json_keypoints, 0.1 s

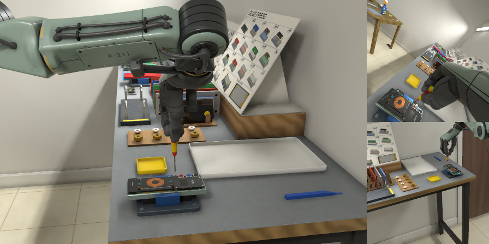R 592 -186 148, 5 11 -99, 35 93 12, 1, tips 21 45 148, 31 67 150, 7 63 149, -14 50 69. Base. Camera 245 -788 425, 49 80 -35, 85 -52 0
{"arm": {"points": [585.9, -198.2, 266.7, 588.3, -195.2, 146.3, 595.5, -175.9, 148.7], "thumb": [21.3, 44.9, 148.5], "index": [31.2, 66.7, 150.2], "middle": [7.5, 62.7, 149.0], "ring": [-13.7, 50.5, 69.5]}, "base": [0.0, 0.0, 0.000]}

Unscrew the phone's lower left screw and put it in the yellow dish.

{"arm": {"points": [581.7, -194.5, 269.6, 585.1, -192.0, 149.3, 597.3, -176.4, 151.6], "thumb": [22.5, 50.6, 146.4], "index": [30.0, 60.8, 148.4], "middle": [7.5, 62.9, 149.0], "ring": [-13.7, 50.5, 69.4]}, "base": [-0.1, 0.0, 0.000]}
